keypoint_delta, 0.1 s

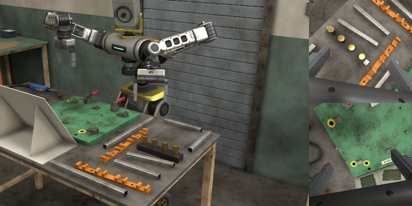R -429 448 1675, 0 100 0, 73 0 -69, 110. L -9 503 1325, -2 86 -50, -100 0 5, 110. Base. Camera 726, 1 36 93, 100 -2 0

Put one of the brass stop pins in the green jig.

R500500500531500524469500476 L500519498533500503452500497 B500500500
